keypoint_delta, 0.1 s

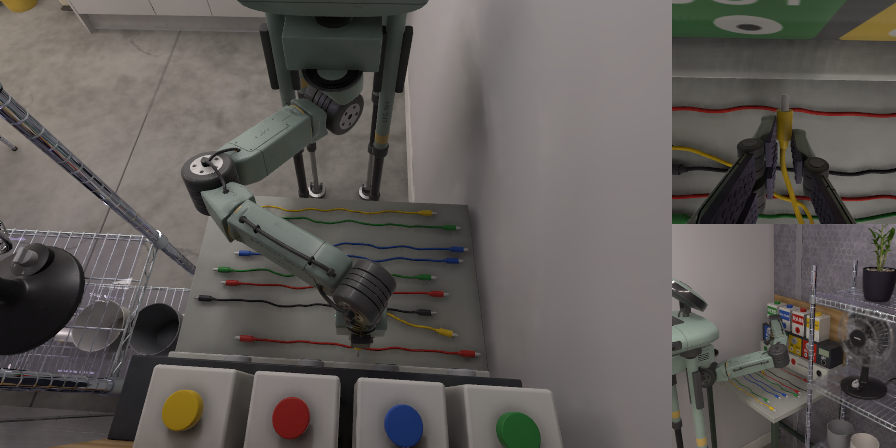R 31 730 121, 0 100 -7, -100 0 5, 12. Base. Camera 802, -2 89 45, 100 2 0

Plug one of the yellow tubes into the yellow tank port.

R500500488489500502512500500 B500500500
